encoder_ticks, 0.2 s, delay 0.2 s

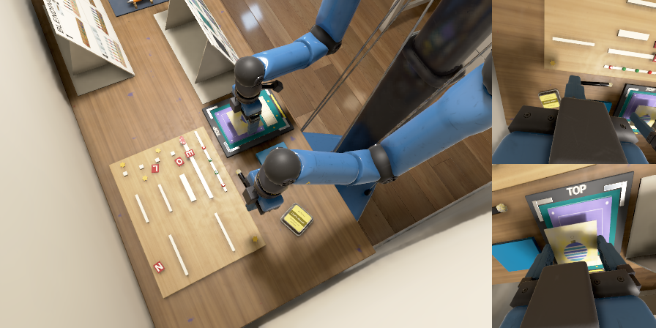R joints -14 -5 118 1 -114 14, 382 -139 67, -1 1 -100, 0 -100 -1, 85. L joints -12 10 113 -2 -111 9, 502 131 134, 21 -1 -98, -4 -100 0, 0. Torso joints 720. Base. Camera 686 328 1022, -23 -32 -92, -89 45 6
1892,1994,3389,2057,756,2206,85,1908,2158,3334,2025,788,2150,0,720,0,0,2048

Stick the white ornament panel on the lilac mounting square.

1931,1998,3386,2051,754,2171,79,1908,2158,3334,2025,788,2150,0,720,0,0,2048
